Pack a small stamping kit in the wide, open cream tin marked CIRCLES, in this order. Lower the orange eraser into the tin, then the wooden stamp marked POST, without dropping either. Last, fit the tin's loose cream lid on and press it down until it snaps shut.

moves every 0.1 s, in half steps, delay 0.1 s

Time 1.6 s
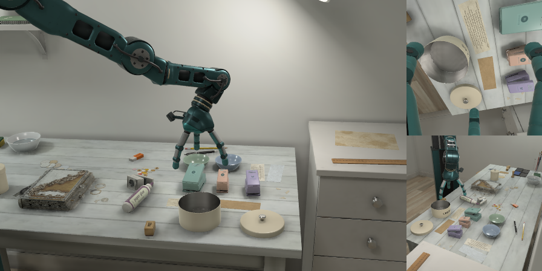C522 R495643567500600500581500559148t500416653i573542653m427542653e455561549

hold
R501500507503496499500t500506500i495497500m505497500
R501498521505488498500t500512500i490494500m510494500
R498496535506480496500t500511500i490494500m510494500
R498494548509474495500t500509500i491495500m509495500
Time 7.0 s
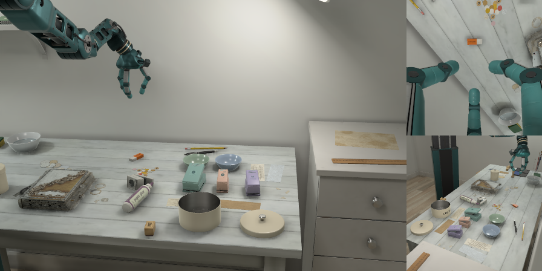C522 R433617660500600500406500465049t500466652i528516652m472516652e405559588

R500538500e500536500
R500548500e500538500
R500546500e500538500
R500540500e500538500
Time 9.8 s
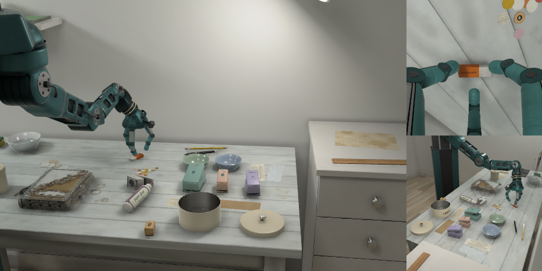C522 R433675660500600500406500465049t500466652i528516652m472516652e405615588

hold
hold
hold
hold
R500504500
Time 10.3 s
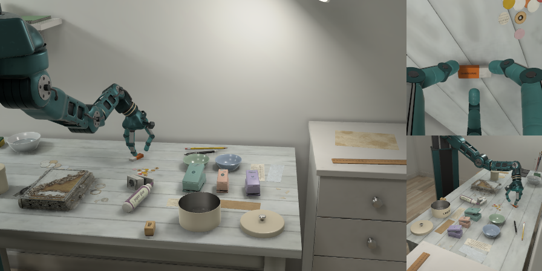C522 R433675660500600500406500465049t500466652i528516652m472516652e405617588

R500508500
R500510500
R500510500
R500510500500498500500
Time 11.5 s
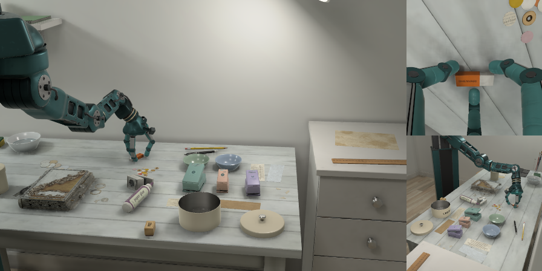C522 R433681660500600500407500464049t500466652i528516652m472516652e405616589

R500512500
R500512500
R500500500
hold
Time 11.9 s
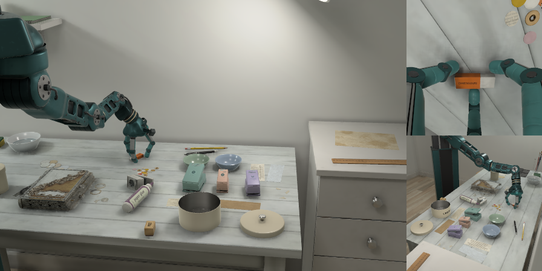C522 R433682660500600500407500464049t500466652i529517652m472516652e405616589

R500500500
hold
hold
hold
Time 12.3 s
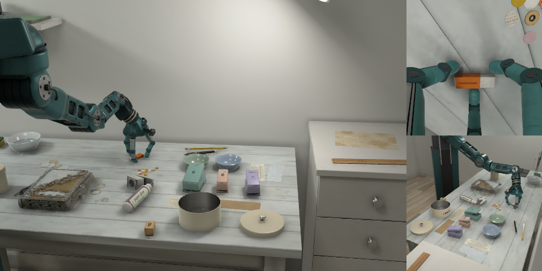C522 R433682660500600500407500464050t500466652i529516652m472516652e405617589

Rt500503500i496498500m504498500
Rt500504500
Ri496498500m504498500
Rt500504500i496498500m504498500
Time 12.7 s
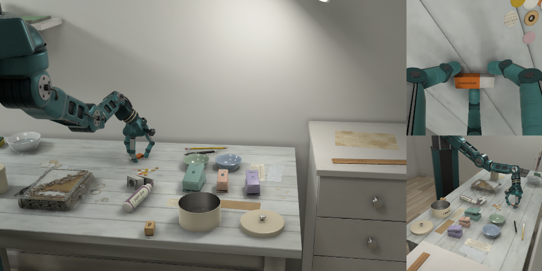C522 R433682660500600500407500464043t500469652i526515652m474515652e405617589

Rt500504500i496498500m504498500
Rt500504500i496498500m504498500
Rt500504500i496498500m504498500
Rt500504500i496498500m504498500
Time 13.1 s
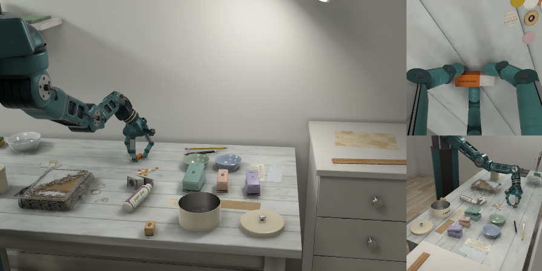C522 R433682660500600500407500464034t500474652i522513652m478513652e405617589

Rt500504500i496497500m501500500
Rt500504501i500500499
Rt500505500i501500499
Rt500505500
Rt500502499i497498500m504498499
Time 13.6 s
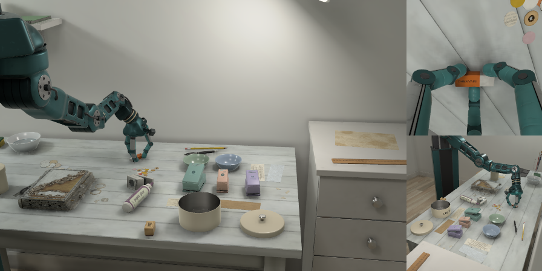C522 R433682660500600500407500464030t500478653i520512652m478513653e405617589

Rt500506497i490494497m511494496
Rt500511494i485491493m517490492
Rt500513494i485491492m519489491
Rt500510495
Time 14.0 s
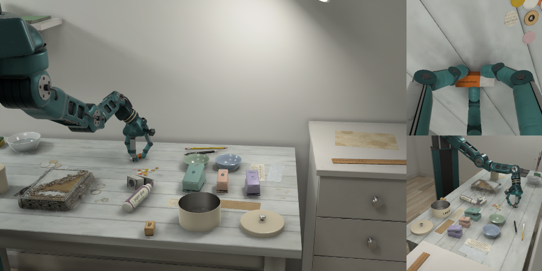C522 R433682660500600500407500464024t500482651i516509651m479512653e405617589

Rm518489491
hold
hold
R500498500
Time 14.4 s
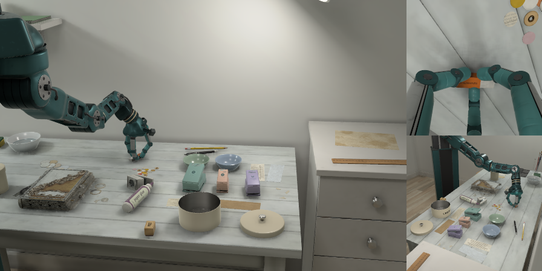C522 R433682660500600500407500464020t500485650i512507649m477513653e405617589

R500486500e501482503
R500470500e501462503
R500452500500500500500e501450503
R501448498e500454500
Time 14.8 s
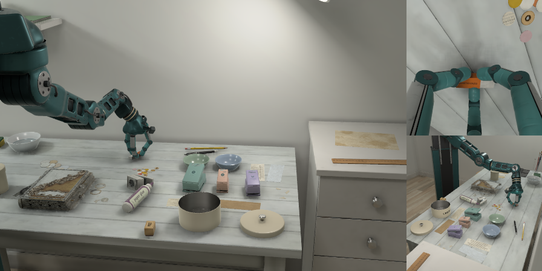C522 R433678660500600500407500464020t500485650i512507649m477513653e405610589

R500448500e500456500
R500460500e500456500
R500476500e501466503
hold
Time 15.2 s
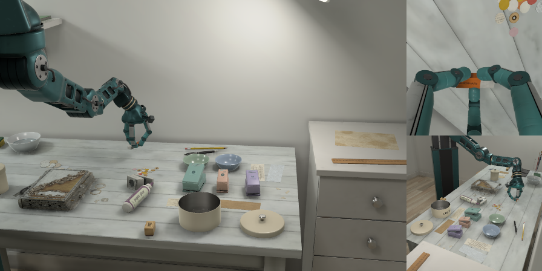C522 R433668660500600500407500464020t500485650i512507649m477513653e405603589

hold
hold
hold
R504478493
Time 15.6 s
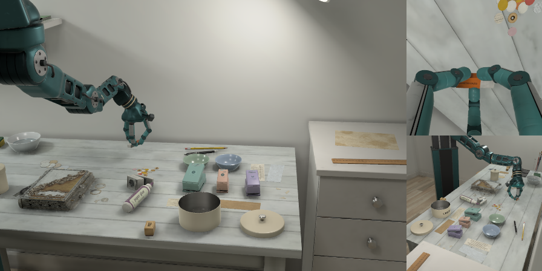C522 R433668660500600500407500464020t500485650i512507649m477513653e405601589

R511458483500502500500
R526452457501504498500
R539456430499504497500
R546470411499504497500
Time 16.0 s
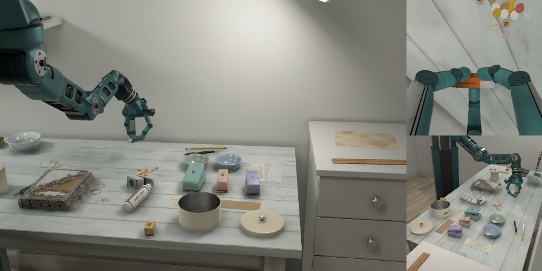C522 R436661656501600500406501466020t500485650i512507649m477513653e406608585

R552482403498506495500
R556492400499506493500
R555498402497506492500
R555500402496506494500
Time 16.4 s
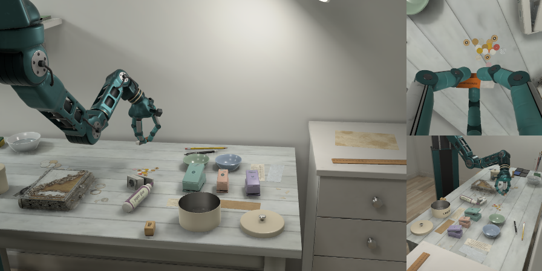C522 R446656636505600501405505469020t500485650i512507649m477513653e409621571

R555500402496506494500
R556502400497506492500
R555502402497508492500
R555500402495508491500
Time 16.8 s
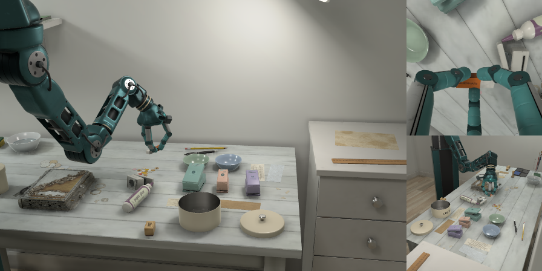C522 R460656612511599499404510474020t500485650i512507649m477513653e411631554

R554500404495508491500
R554500404495510491500
R555500402495512493500
R555500402495512493500
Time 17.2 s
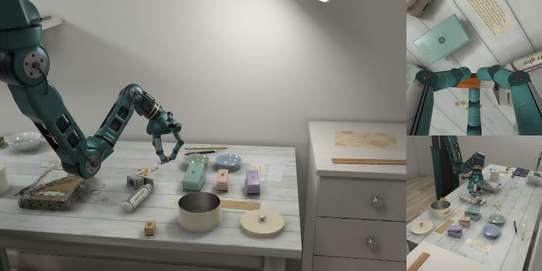C522 R470656594516599496403515479020t500485650i512507649m477513653e412635545

R554500404495512493500
R554500404495514493500
R554500404495516493500
R554500404495516493500
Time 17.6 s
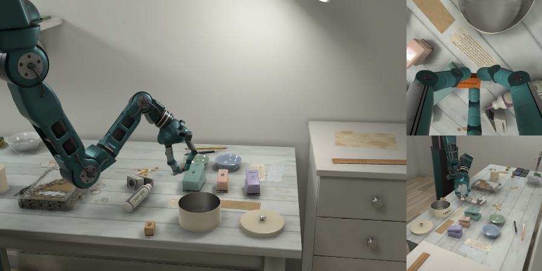C522 R482656573520598491402519488020t500485650i512507649m477513653e413637537

R554502404494516495500
R551506409495516497500
R547512418496516496500
R536518440497512496500
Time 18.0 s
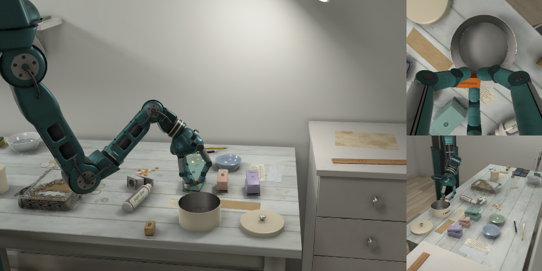C522 R494657552521597485402521499020t500485650i512507649m477513653e415638531

R521522461496508498500
R509512482
hold
R499500502
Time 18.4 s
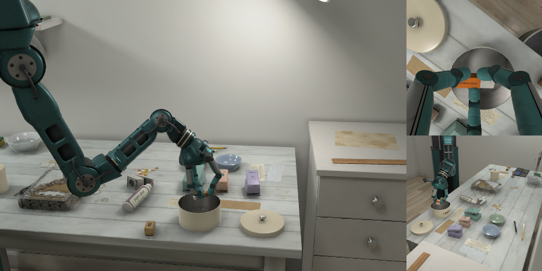C522 R499660542521596482403523505020t500485650i512507649m477513653e416638528

hold
hold
hold
R501520498
R500542496503502499500
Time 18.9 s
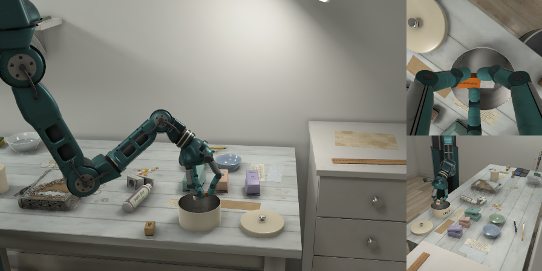C522 R499660543522596482403523505020t500485650i512507649m477513653e416638528

R500558496
R498564499
R500556500
R500544500
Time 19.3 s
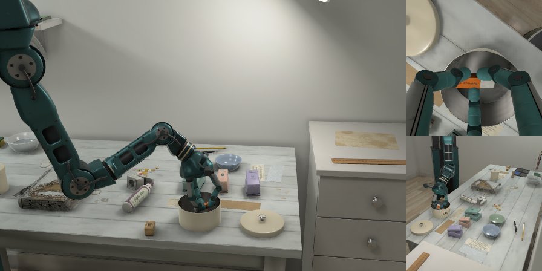C522 R499673542522596483403523506020t500485650i512507649m477513653e411639526

R500530500
R500520500
hold
hold
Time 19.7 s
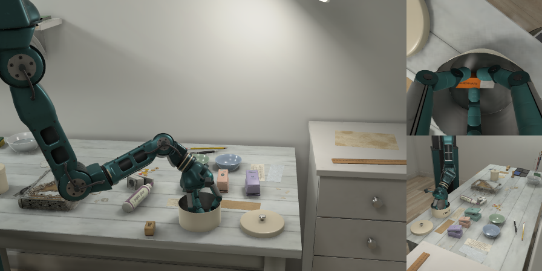C522 R499678542522596483403523506020t500485650i511507649m477513653e410640526

R500504500
hold
hold
hold
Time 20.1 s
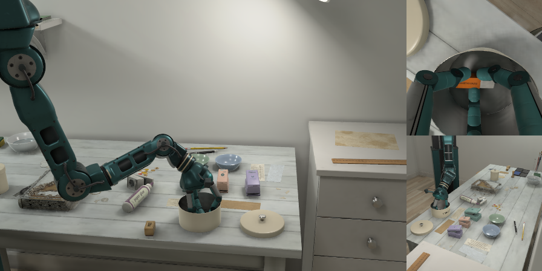C522 R499679542522596483403524506020t500485650i511507649m477513653e410640526

Rt500504501i503501500m495503500
Ri504502499m496502499
Rt500504501
Rt500504501m496502499
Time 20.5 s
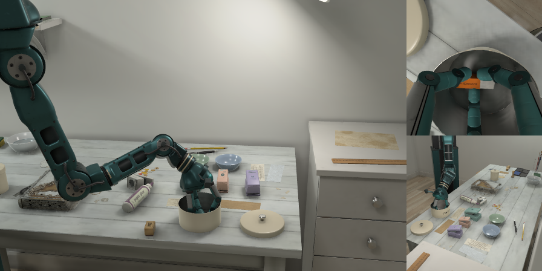C522 R499679542522596483403523506022t500487651i512507648m474515653e410640526

Rt500503501i504503502m495503500
Rt500501502i505503503m494503501
hold
hold
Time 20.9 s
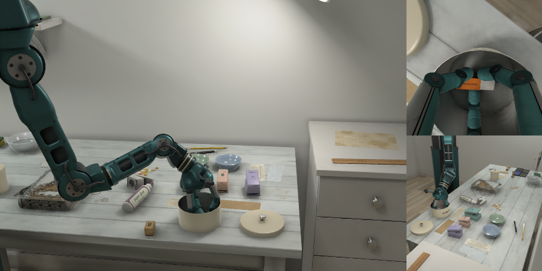C522 R499679542522596483403523506022t500489653i513508648m472516653e410640526

Rt500496499m497501500
Ri502501501
Rt500498499
hold
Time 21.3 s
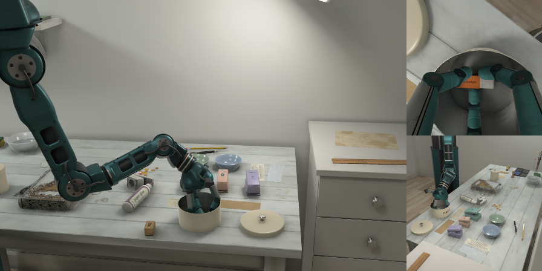C522 R499679542522596482403523506025t500486653i514508649m472516653e410640526

Ri502501500
R500494500e498492499
R500480500e498480499
R500464500e498466499
R500452500e500458500
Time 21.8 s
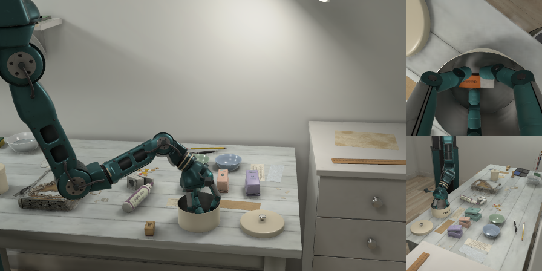C522 R499677542522596483403523506028t500486653i516509649m470517653e410638526

R500502500m499501500e498492499
Re500522500
hold
hold
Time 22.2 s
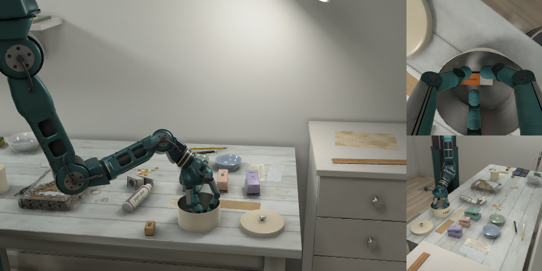C522 R499675542522596483403523506029t500486653i516509650m469518653e410636526

hold
R493480501
R486460502
R467444499501502503500
